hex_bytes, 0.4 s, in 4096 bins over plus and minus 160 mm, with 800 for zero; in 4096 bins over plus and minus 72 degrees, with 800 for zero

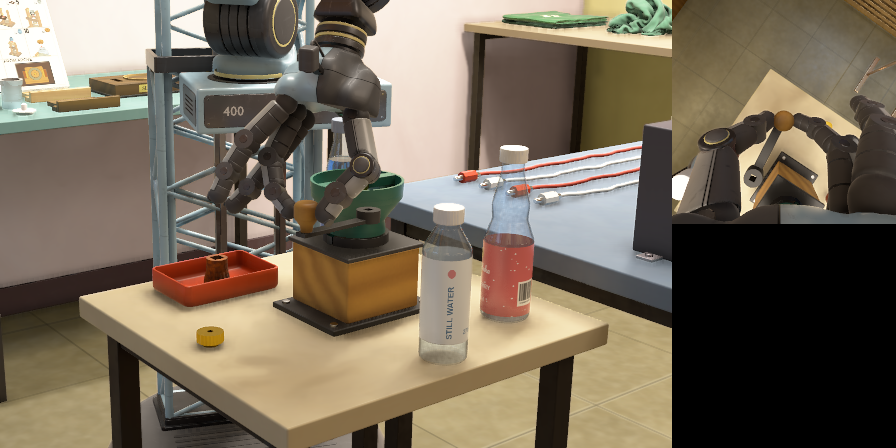R -27 308 1166, -18 89 -42, -93 -1 36, 20, tips 0 -23 175, 30 95 176, 0 20 177, -30 102 174. Camera 1318, 0 27 96, 100 -1 0

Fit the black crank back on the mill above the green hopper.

5FA9DC49A7D480284AF7C800800800800800800800800800800800800
